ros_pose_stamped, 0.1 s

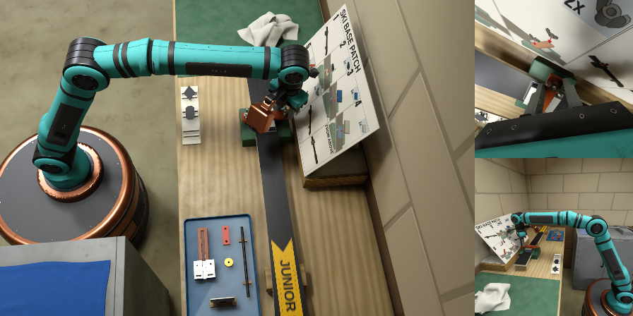R 687 -557 106, 0 0 -100, 11 -99 0, 36. Base. Camera 98 -1034 1247, 29 35 -89, 77 -64 0
pose: {position: {x: 0.6872, y: -0.5571, z: 0.1062}, orientation: {x: -0.998, y: -0.055, z: 0.001, w: 0.002}}
gripper: {position: 0.0356}
base: {forward: 0.0000, left: 0.0000, turn_left: 0.000}

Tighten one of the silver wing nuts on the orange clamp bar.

pose: {position: {x: 0.6850, y: -0.5558, z: 0.1183}, orientation: {x: -0.998, y: -0.064, z: 0.005, w: 0.000}}
